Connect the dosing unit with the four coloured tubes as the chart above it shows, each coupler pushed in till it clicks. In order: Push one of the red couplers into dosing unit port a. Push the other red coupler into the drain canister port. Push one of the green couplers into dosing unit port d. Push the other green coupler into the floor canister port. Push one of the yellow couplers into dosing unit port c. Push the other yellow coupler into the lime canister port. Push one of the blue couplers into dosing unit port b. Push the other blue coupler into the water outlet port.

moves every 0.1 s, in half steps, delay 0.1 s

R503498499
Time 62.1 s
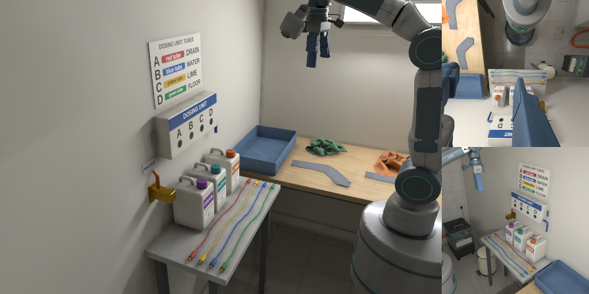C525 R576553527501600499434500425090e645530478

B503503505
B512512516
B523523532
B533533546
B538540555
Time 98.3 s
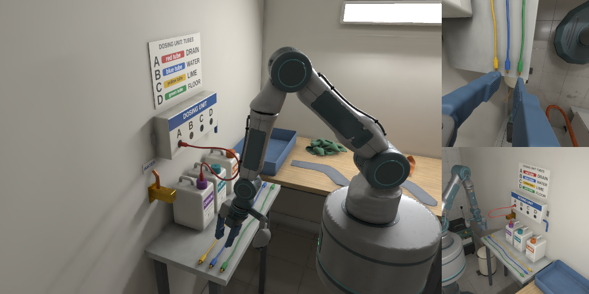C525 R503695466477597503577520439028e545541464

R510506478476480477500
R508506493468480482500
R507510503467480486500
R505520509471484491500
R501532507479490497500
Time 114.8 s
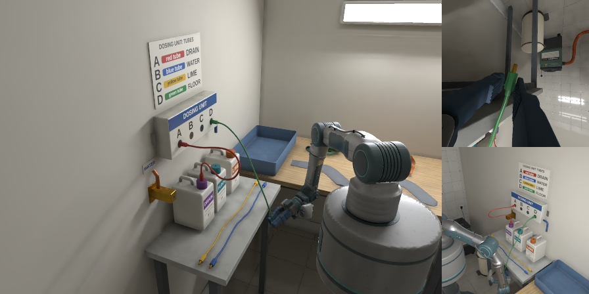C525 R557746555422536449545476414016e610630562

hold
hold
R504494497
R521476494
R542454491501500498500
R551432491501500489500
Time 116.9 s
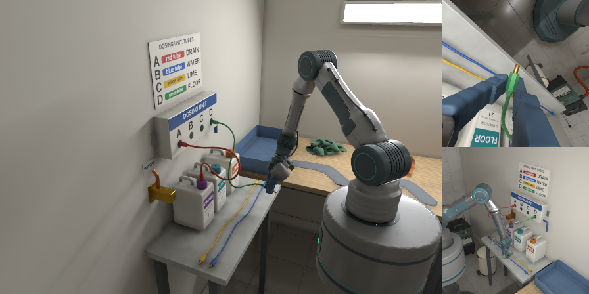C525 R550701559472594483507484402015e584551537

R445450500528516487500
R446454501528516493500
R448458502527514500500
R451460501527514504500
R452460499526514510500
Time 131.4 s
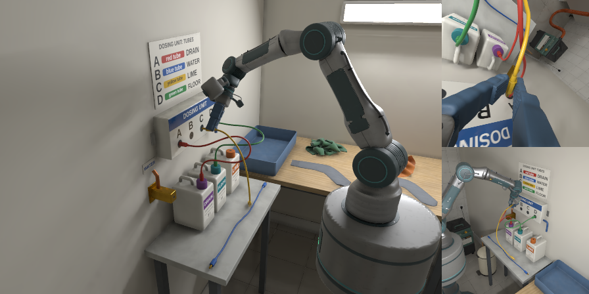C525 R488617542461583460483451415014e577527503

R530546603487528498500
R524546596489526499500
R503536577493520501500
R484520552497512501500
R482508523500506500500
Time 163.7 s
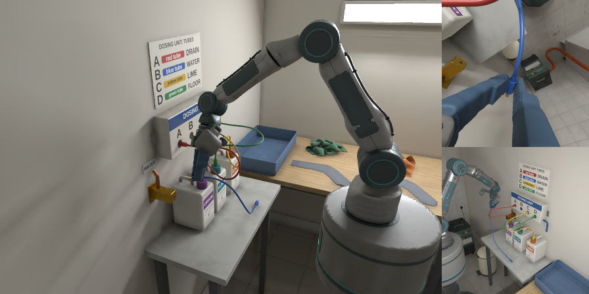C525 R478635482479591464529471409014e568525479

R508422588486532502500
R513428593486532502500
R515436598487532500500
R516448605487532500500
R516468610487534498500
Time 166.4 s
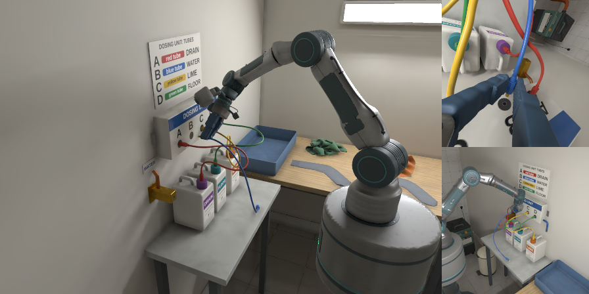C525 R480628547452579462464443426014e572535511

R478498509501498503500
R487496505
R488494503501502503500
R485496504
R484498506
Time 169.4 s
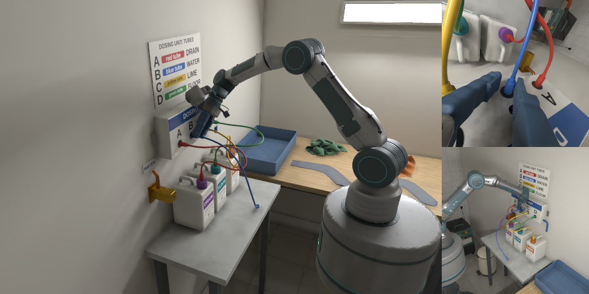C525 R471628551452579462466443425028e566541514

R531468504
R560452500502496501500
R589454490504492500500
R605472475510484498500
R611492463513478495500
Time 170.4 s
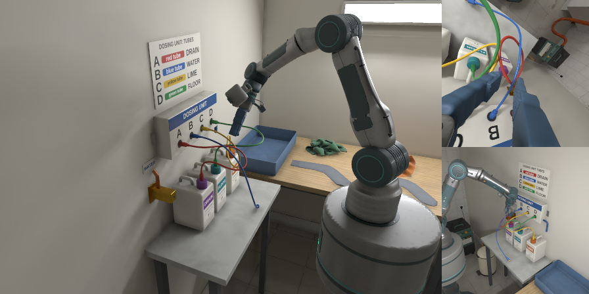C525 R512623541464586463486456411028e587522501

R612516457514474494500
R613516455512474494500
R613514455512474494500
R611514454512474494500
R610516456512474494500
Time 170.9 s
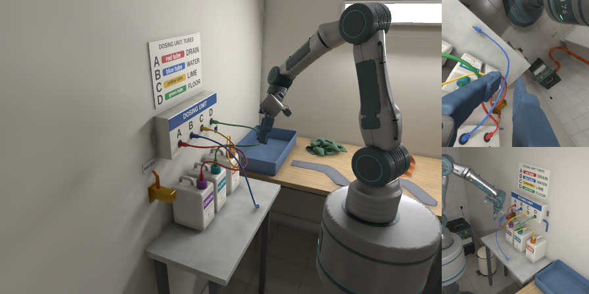C525 R541627530474591466506467406028e600514489

R610524458509472495500
R610530462507472495500
R608538470508470493500
R609548477508470493500
R603558485506468492500
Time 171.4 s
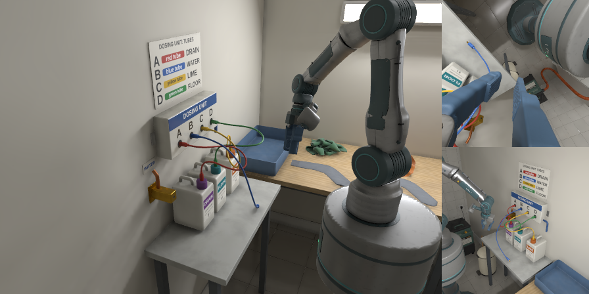C525 R568635521485594469528474408028e610511479

R598568494505466494500
R584580505505464494500
R570592512507464495500
R547602518511464496500
R524608525512464499500
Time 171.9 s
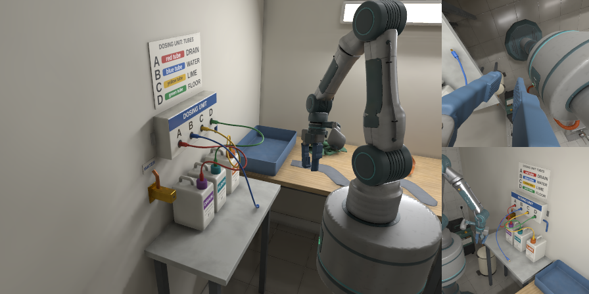C525 R589655522496596471553477419028e609513489

R495606533513464500500
R470600543515464501500
R445584549517466502500
R427564554516466503500
R414546554515466505500
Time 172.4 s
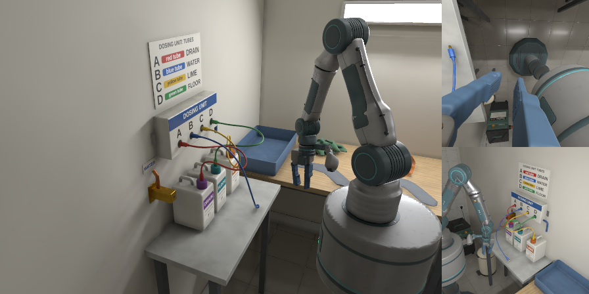C525 R583680533503598481576486437028e597526513

R405532554513466504500
R399526549512468503500
R396526545512470503500
R401540539509476504500
R414560531507480503500
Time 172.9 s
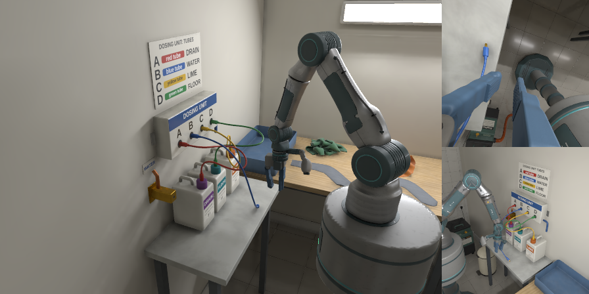C525 R558689546504600492592493460028e580536519

R436572522505486503500
R463572511504492502500
R486552502503496504500
R499524497
hold
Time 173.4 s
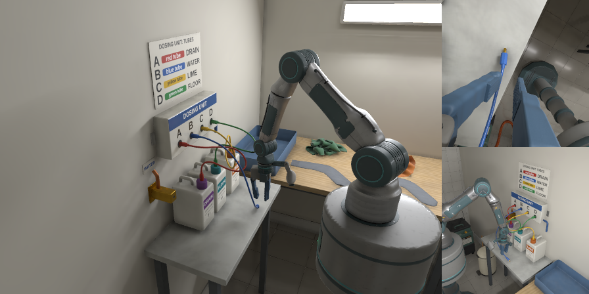C525 R547705550503600495595495469028e567551526

hold
hold
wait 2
R500498500
hold
hold
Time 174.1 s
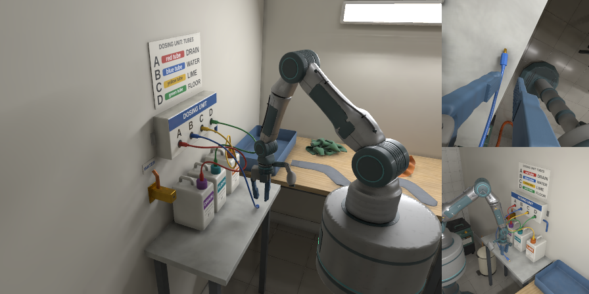C525 R547705550503600495595496469028e567551526

hold
R497504505492496503494
R491512514484490506500
R488520521478486509500
R486522520474486512500
R488528516474486512500
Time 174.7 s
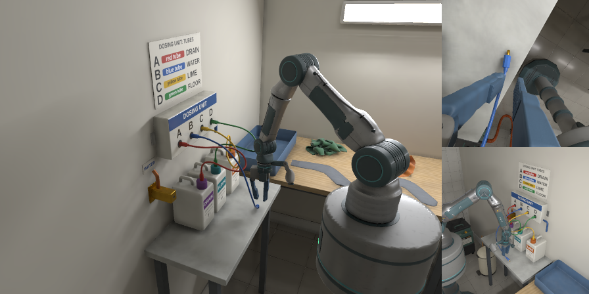C525 R545708553500599486597496475022e568556531

R489534513477486511500
R492546507486490506500
R496552505
R498544499
R501528498
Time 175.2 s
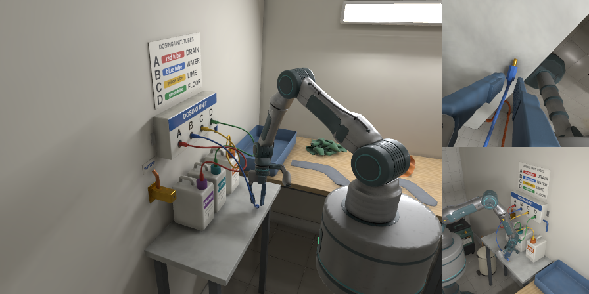C525 R542719556496595469599500484022e568571541

R501512498
R501506498
R501502498
hold
hold
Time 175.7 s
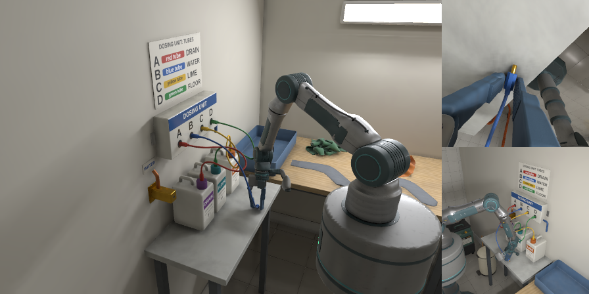C525 R542723556495595470599500484022e567574542

hold
R501496498500500500478
hold
hold
hold
hold
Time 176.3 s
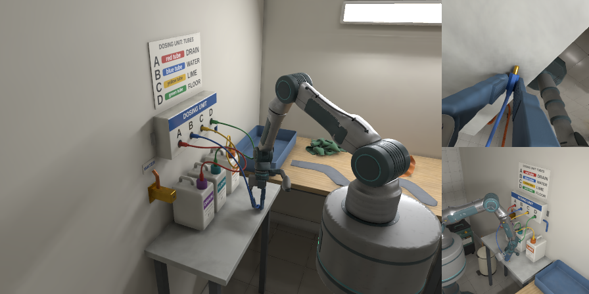C525 R543723556496595470599500484015e567574542

hold
R501482498
R502452496
R508442497505506498500
R522462500515514492500
R530492501523522489500
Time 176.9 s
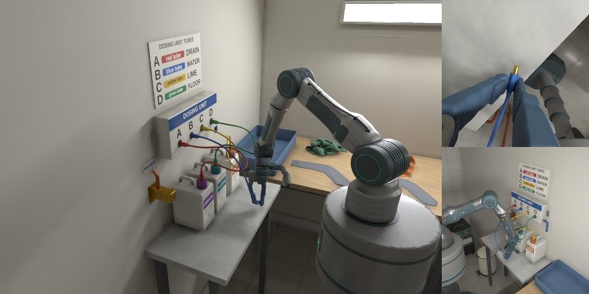C525 R543716556495596471598500483015e569568540

R530508501527526491500
R524512501529528494500
R519510498530530499500
R511504496526528501500
R505500494522526504500
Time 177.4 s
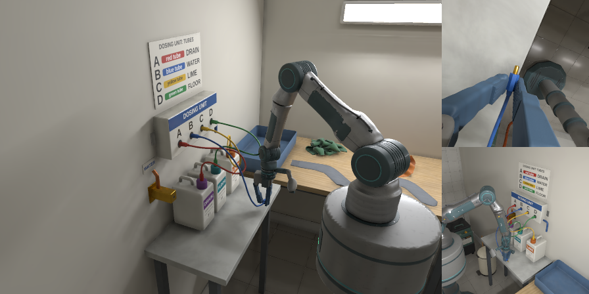C525 R550717557497600495592500460015e568562536

R499496493521524508500
R494494488519522511500
R491490487516522512500
R485484486515524514500
R478480485515528519500
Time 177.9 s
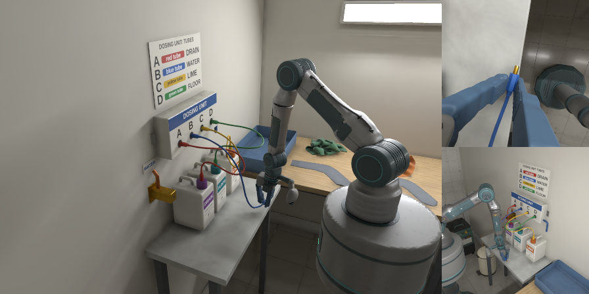C525 R549717555491599514581515443015e566559532

R471476482514530522500
R464472478510530525500
R458468477506532525500
R451466476504532524500
R448466475504532524500
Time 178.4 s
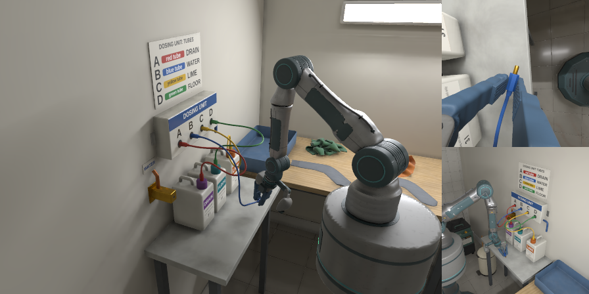C525 R541711551479594528558535426015e561556526

R443466475502532523500
R442468474498532523500
R440470473496534522500
R441472471496534522500
R441474469496532522500
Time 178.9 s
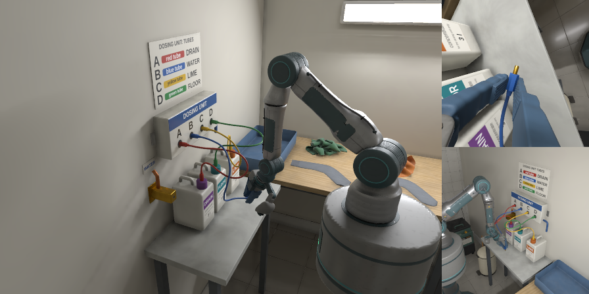C525 R526704545470588536526544414015e555552515

R446478469496532522500
R450484469495532524500
R457488470495532524500
R463490471495530524500
R467490473495530524500
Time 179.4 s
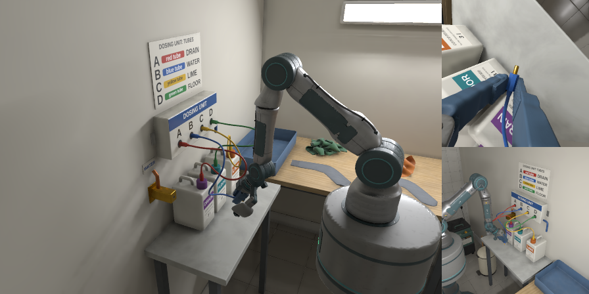C525 R513699538465584542490542410015e548551503

R472492475496530527500
R476494477498530528500
R479496479498530528500
R481496480498528528500
R485496481497528530500
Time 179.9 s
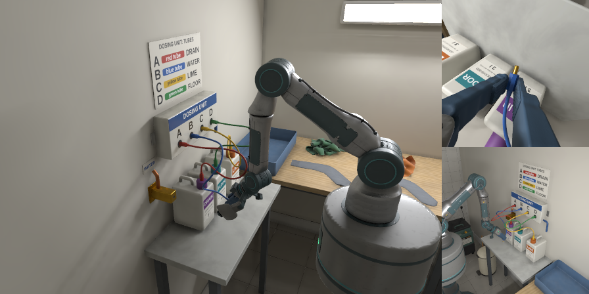C525 R505698532459576550457533416015e541554495

R486496482497528530500
R485496481497528530500
R485494481498528528500
R485494481498528528500
R485494481496528527500
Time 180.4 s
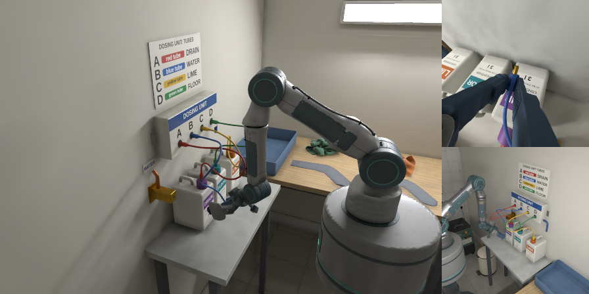C525 R501697528455567559431516430015e535559487

R483492481495530529500
R484492479495530529500
R484494479496530527500
R484492479496530527500
R485492477496530527500
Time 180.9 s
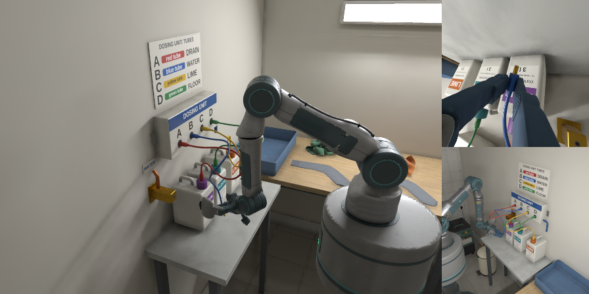C525 R496696522457559569413495450015e530563477

R484492474496528527500
R484494474494528526500
R483492476493530528500
R485492477493530528500
R485492475496530527500
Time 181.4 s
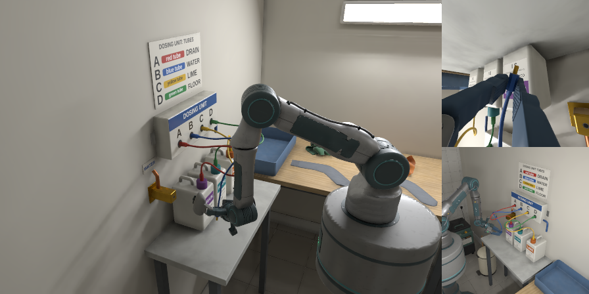C525 R491695516463552577408471475015e527566466

R485492475496528527500
R485490477496528527500
R485488480496528527500
R487488480496530527500
R487486480496530527500
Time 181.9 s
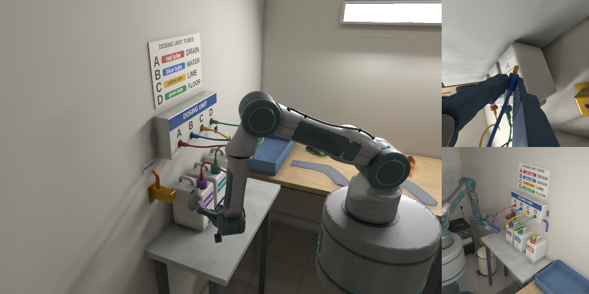C525 R487693510472548583414449500015e526569457

R486486482496530527500
R487484485496530527500
R488482488496530527500
R487480489496528527500
R488480492496528527500
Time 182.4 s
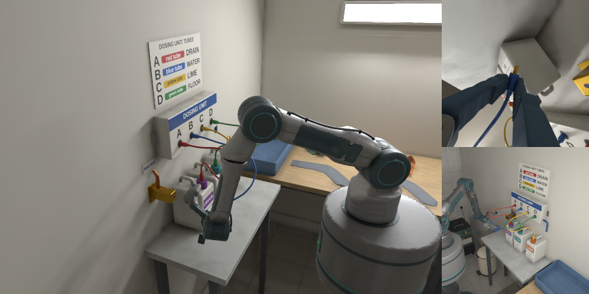C525 R483690505484545588432430524015e526571452

R489478495496530527500
R491478496496530527500
R491476496496530527500
R490476497496530527500
R491474500496530527500
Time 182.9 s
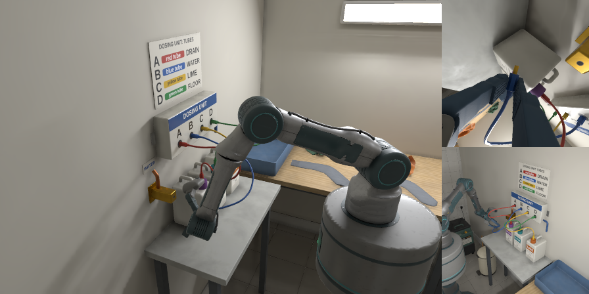C525 R480685503496546589459418541015e526571451

R491474500496530527500
R491472500496528527500
R490472502496528527500
R490472502496530527500
R488472503496530527500
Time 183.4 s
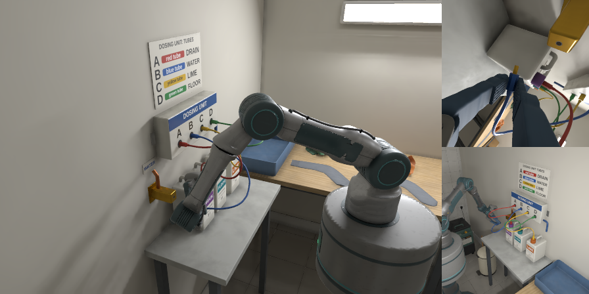C525 R476679503508550586492414551015e527569453

R484470506496530527500
R480472510497526525500
R472478517498518519500
R472488517499510511500
R484494510
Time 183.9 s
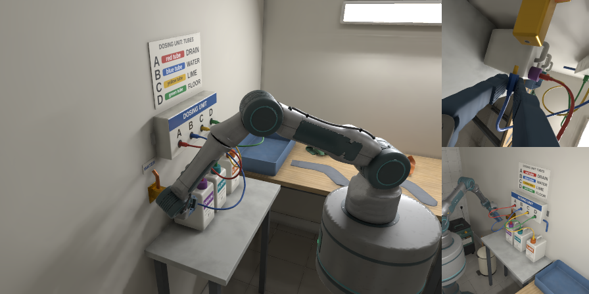C525 R471673505516556582523417552015e527568456

hold
hold
hold
hold
hold
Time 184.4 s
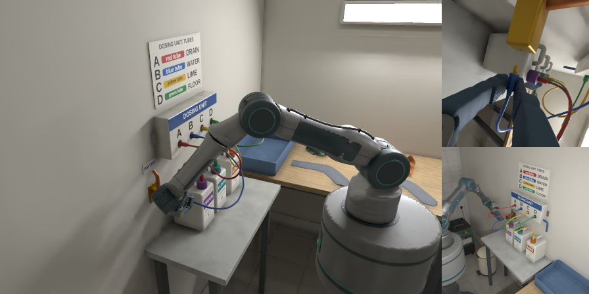C525 R468673506517556581525418551015e526569457

R503498504
R505498504
hold
hold
hold
R488494503500502500500
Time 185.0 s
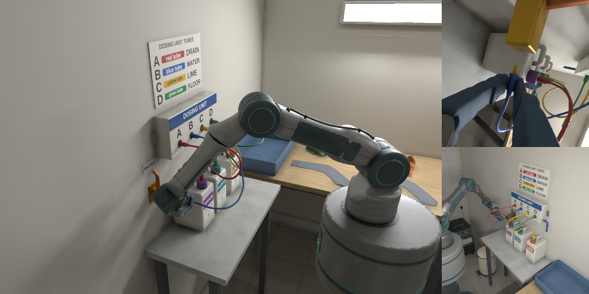C525 R469673507517556581525418551015e526569457

R472494507500504500500
R471494510
R480496510
R488496510
R489496508
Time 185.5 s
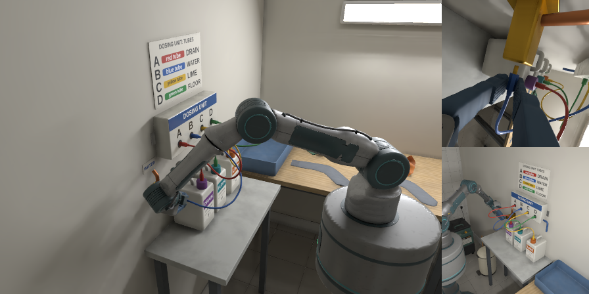C525 R463673508519556581526418551015e524574458

R488496507499498502500
R485496508
R482494509
R482494509
R480494510
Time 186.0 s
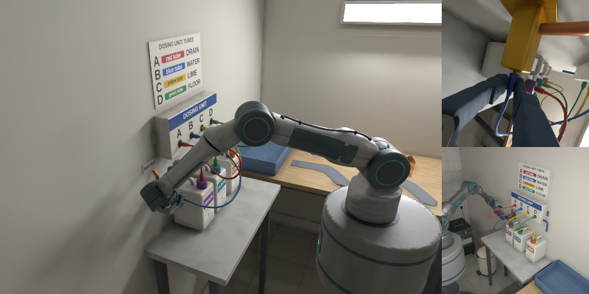C525 R460673510519556581525418551015e523577460

R473494514502496505500
R467494517
R467494517502494505500
R464494518
R462494519
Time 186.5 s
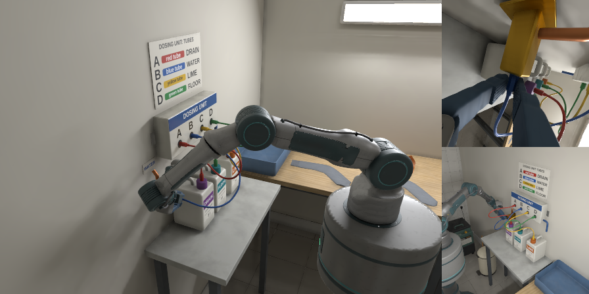C525 R459673510519556581525418551015e522580460

R462494519503494508500
R464494518
R474494512501496507500
R486494506
R496494503500498504500
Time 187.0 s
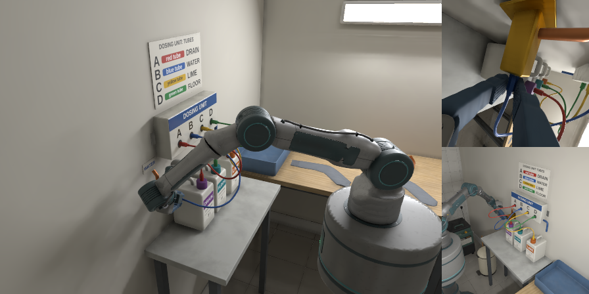C525 R459673510519556581525418551015e521581460

R505494498
R505494498
hold
R505492498501500503500
hold
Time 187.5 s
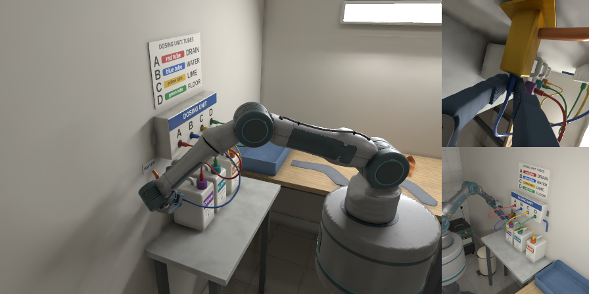C525 R459673510518556581525418551015e522577460

hold
R505492498501500503513
hold
hold
hold
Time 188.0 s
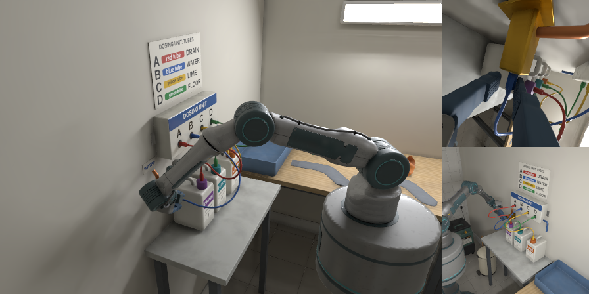C525 R459672510518556581526418551028e523577460

R503498499
R505486485
R509470464
R514460444
R520458432
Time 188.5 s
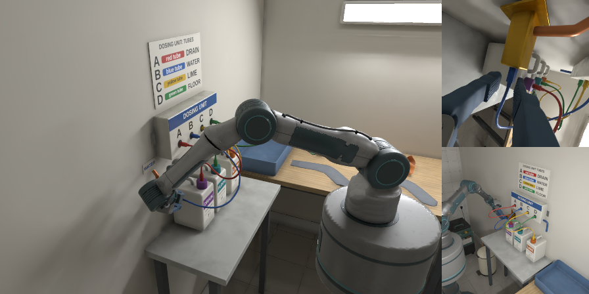C525 R460669505518556581526418551028e524574458

R520456427
R520456427
R516462439
R514470453
R510484476
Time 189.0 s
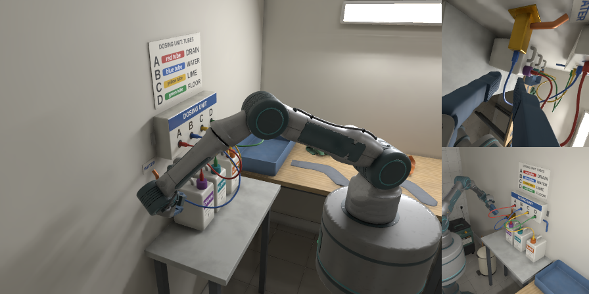C525 R464659488518556581526418551028e528566448

R504492491
hold
hold
hold
hold
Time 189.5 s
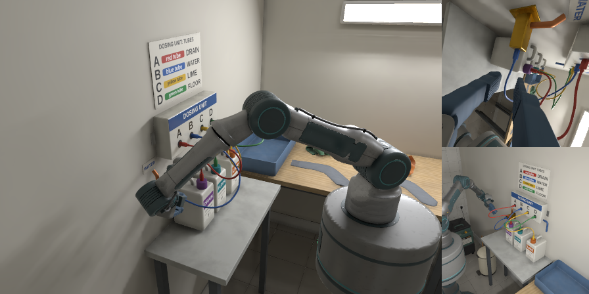C525 R464658485518556581526418551028e529565446

hold
hold
hold
hold
hold
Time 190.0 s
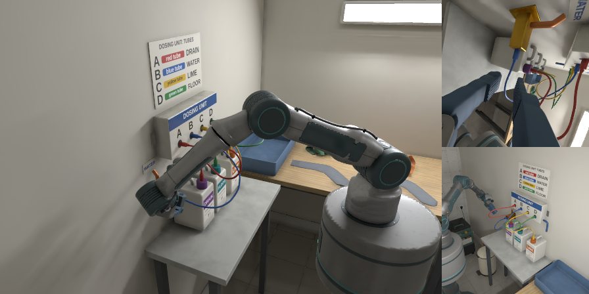C525 R464658485518556581526418551028e529565446

done
